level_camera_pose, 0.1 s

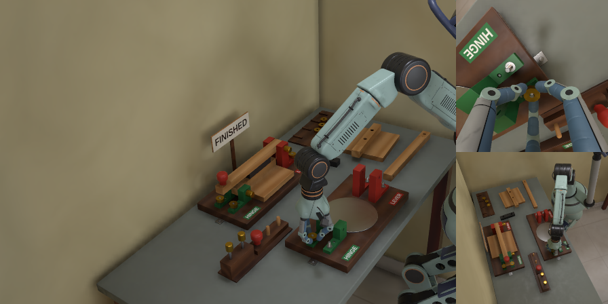R 145 1095 1277, -1 100 0, -96 -1 27, 20, tips 0 -17 145, 17 5 145, -15 12 146. Base. Camera 1150, -5 52 85, 100 9 0
R536774569499600500404499527020t500500500i500500500m500500500 B500500500

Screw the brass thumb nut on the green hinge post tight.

R536773569499600500404499529005t501516492i472500486m517476485
